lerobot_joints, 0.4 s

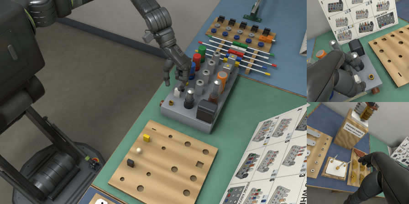R joints 111 75 -87 117 -105 85 -128, 443 -352 248, 0 0 -100, 98 -19 0, 96, tips 15 -12 123, 21 106 124, 4 106 125, -13 107 122, -28 104 102. L joints 85 80 -87 112 76 -47 48, 473 331 107, 3 -33 -94, -100 -8 0, 17, tips 15 -24 124, 15 -69 125, 6 -44 74, -10 -41 66, -21 -39 60. Torso joints 307. Base. Camera 773 -259 807, -35 54 -77, 84 54 -1
{"right_j1.pos": 111.3, "right_j2.pos": 74.7, "right_j3.pos": -86.6, "right_j4.pos": 116.6, "right_j5.pos": -104.8, "right_j6.pos": 84.9, "right_j7.pos": -127.7, "right_grip.pos": 100, "right_thumb_x.pos": 15.0, "right_thumb_y.pos": -12.0, "right_thumb_z.pos": 123.1, "right_index_x.pos": 21.1, "right_index_y.pos": 105.6, "right_index_z.pos": 124.2, "right_middle_x.pos": 3.9, "right_middle_y.pos": 106.2, "right_middle_z.pos": 125.3, "right_ring_x.pos": -12.6, "right_ring_y.pos": 106.7, "right_ring_z.pos": 121.6, "right_little_x.pos": -28.2, "right_little_y.pos": 104.4, "right_little_z.pos": 102.2, "left_j1.pos": 84.6, "left_j2.pos": 80.1, "left_j3.pos": -86.8, "left_j4.pos": 111.7, "left_j5.pos": 76.0, "left_j6.pos": -46.9, "left_j7.pos": 47.9, "left_grip.pos": 18, "left_thumb_x.pos": 14.7, "left_thumb_y.pos": -24.1, "left_thumb_z.pos": 124.1, "left_index_x.pos": 15.5, "left_index_y.pos": -69.0, "left_index_z.pos": 125.4, "left_middle_x.pos": 6.0, "left_middle_y.pos": -43.6, "left_middle_z.pos": 74.2, "left_ring_x.pos": -10.1, "left_ring_y.pos": -40.6, "left_ring_z.pos": 66.4, "left_little_x.pos": -21.0, "left_little_y.pos": -39.0, "left_little_z.pos": 59.6, "t1.pos": 306.6, "forward.pos": 0.0, "left.pos": 0.0, "turn_left.pos": 0.0}

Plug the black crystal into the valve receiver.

{"right_j1.pos": 111.3, "right_j2.pos": 74.7, "right_j3.pos": -86.6, "right_j4.pos": 116.5, "right_j5.pos": -104.8, "right_j6.pos": 84.9, "right_j7.pos": -127.8, "right_grip.pos": 100, "right_thumb_x.pos": 14.9, "right_thumb_y.pos": -11.9, "right_thumb_z.pos": 123.1, "right_index_x.pos": 21.1, "right_index_y.pos": 105.6, "right_index_z.pos": 124.3, "right_middle_x.pos": 3.9, "right_middle_y.pos": 106.2, "right_middle_z.pos": 125.3, "right_ring_x.pos": -12.6, "right_ring_y.pos": 106.7, "right_ring_z.pos": 121.6, "right_little_x.pos": -28.2, "right_little_y.pos": 104.3, "right_little_z.pos": 102.2, "left_j1.pos": 85.2, "left_j2.pos": 72.1, "left_j3.pos": -85.7, "left_j4.pos": 118.6, "left_j5.pos": 63.5, "left_j6.pos": -57.1, "left_j7.pos": 63.0, "left_grip.pos": 18, "left_thumb_x.pos": 14.9, "left_thumb_y.pos": -23.7, "left_thumb_z.pos": 124.1, "left_index_x.pos": 15.4, "left_index_y.pos": -69.1, "left_index_z.pos": 125.4, "left_middle_x.pos": 5.9, "left_middle_y.pos": -43.2, "left_middle_z.pos": 74.0, "left_ring_x.pos": -10.1, "left_ring_y.pos": -40.7, "left_ring_z.pos": 65.8, "left_little_x.pos": -21.3, "left_little_y.pos": -39.5, "left_little_z.pos": 59.2, "t1.pos": 306.6, "forward.pos": 0.0, "left.pos": 0.0, "turn_left.pos": 0.0}
